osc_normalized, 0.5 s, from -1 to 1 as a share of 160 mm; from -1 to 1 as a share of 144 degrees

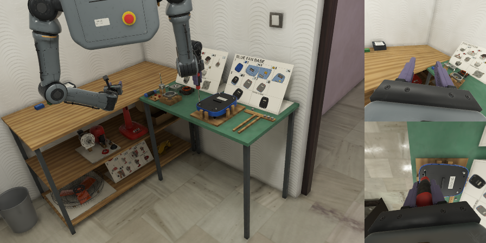R 412 -358 227, 0 0 -100, 72 -69 0, 30. L 459 118 272, 99 -8 -6, -8 -100 0, 50. Base. Camera -1214 -107 933, 86 -7 -51, -14 -98 -11

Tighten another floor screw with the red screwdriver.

[0.001, 0.001, -0.004, 0.001, 0.001, -0.222, 0.99, 0.000, 0.000, 0.000, 0.000, 0.000, 0.000, -0.06, 0.000, 0.000, 0.000]
